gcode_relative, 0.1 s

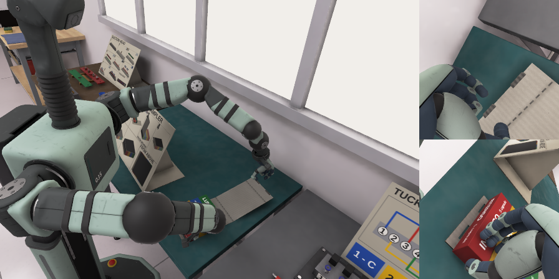R 393 0 909, -1 1 -100, -60 80 2, 28, tips 13 20 104, 17 61 105, 4 60 105, -10 60 102. L 616 257 949, -25 -19 -95, -75 -58 31, 25, tips 13 -13 90, 13 -65 92, 5 -36 63, -9 -34 56. Base. Camera 486 -536 1689, -8 81 -59, 99 14 6

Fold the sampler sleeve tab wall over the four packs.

T1 G91 G1 X0.0 Y0.0 Z0.0 A0.0 B0.0 C0.0 S30.3
T2 G91 G1 X3.2 Y2.3 Z-17.3 A0.0 B0.0 C0.0 S25.1
